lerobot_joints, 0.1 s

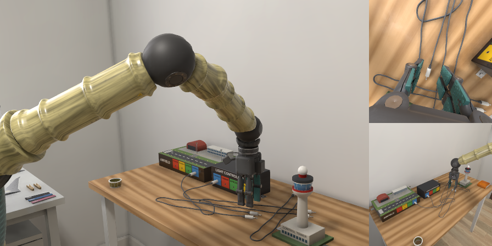R joints 136 50 15 91 -57 -57 96, 745 -550 57, 0 0 -100, 99 11 0, 44. Torso joints 561. Camera -357 -1248 594, 74 64 -21, 65 -76 -5
{"j1.pos": 136.0, "j2.pos": 49.6, "j3.pos": 15.0, "j4.pos": 91.4, "j5.pos": -57.3, "j6.pos": -57.3, "j7.pos": 96.3, "grip.pos": 39, "t1.pos": 561.2}

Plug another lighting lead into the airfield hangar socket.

{"j1.pos": 135.2, "j2.pos": 49.5, "j3.pos": 14.9, "j4.pos": 91.3, "j5.pos": -57.2, "j6.pos": -56.5, "j7.pos": 96.2, "grip.pos": 17, "t1.pos": 561.2}
